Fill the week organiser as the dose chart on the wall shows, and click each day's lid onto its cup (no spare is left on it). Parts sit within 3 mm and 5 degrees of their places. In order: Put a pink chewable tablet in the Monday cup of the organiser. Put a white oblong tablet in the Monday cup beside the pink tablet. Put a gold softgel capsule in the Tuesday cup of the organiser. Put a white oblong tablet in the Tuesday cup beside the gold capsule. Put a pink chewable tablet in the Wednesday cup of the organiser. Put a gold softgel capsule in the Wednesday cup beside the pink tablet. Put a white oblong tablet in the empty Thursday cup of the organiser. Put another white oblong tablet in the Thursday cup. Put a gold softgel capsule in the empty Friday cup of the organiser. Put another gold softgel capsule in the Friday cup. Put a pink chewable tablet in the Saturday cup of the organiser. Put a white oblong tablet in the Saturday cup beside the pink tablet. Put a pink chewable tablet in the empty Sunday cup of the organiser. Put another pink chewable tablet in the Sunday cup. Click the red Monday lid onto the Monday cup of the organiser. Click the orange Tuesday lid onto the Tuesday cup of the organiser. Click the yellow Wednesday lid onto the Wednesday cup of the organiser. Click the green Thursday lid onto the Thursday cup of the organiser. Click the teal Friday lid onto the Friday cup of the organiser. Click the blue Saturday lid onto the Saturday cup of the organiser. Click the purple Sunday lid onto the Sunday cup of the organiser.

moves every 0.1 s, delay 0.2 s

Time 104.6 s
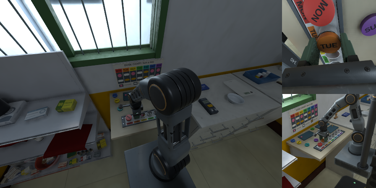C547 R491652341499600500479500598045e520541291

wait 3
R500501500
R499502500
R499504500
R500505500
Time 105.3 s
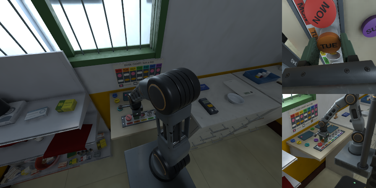C547 R491653341499600500479500598045e519541291

hold
hold
hold
R500501501
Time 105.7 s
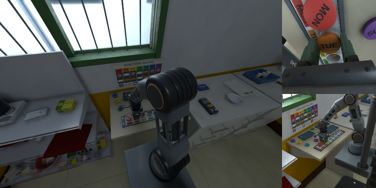C547 R491655341499600500479500598045e519542292

R500503500500500500510
R500502500500500500508
R500501500
hold
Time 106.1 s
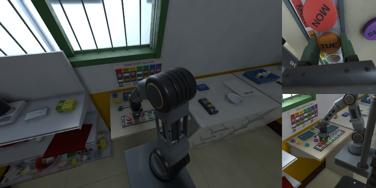C547 R491655341499600500479500598045e518542293

R500499500
R500493500
R500488500
R500491500
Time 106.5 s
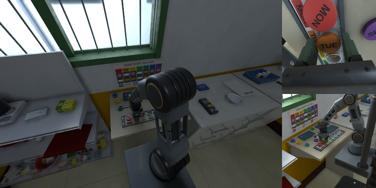C547 R491655341499600500479500598053e518542293

R500497500
hold
R500500500500500500475
hold
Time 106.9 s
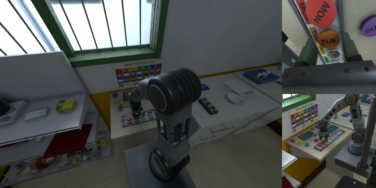C547 R491652341499600500479500598053e520541291

hold
hold
hold
hold
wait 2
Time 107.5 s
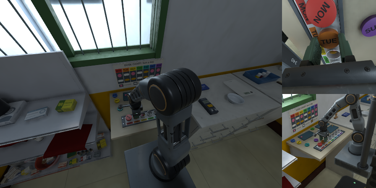C547 R491652341499600500479500598034e520541291

hold
R500504500
R500508500
R500512500
R500516500
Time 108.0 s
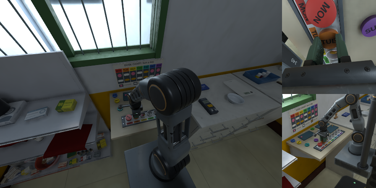C547 R491652341499600500479500598028e519541291

R500516500
R500515500
R500505500
R500496500
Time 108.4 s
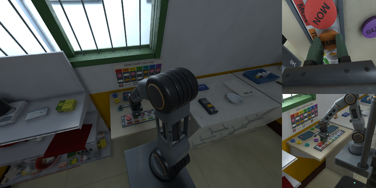C547 R491654342499600501479499598028e518541293

R500494500
hold
hold
hold
